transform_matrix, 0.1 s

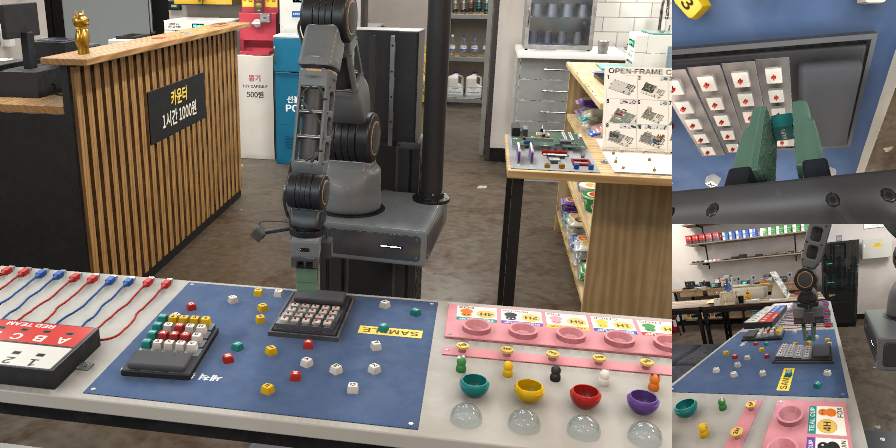R 362 -6 63, 0 -1 -100, -98 -20 0, 17. Base. Camera 1700 434 651, -91 -26 -31, -28 96 0
matrix: 0.197 -0.980 0.005 0.362 -0.980 -0.197 -0.009 -0.006 0.010 -0.003 -1.000 0.063; gripper: 0.017
base: 0.000 0.000 0.000

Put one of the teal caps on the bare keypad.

matrix: 0.111 -0.994 0.002 0.362 -0.994 -0.111 0.003 0.043 -0.003 -0.002 -1.000 0.060; gripper: 0.013
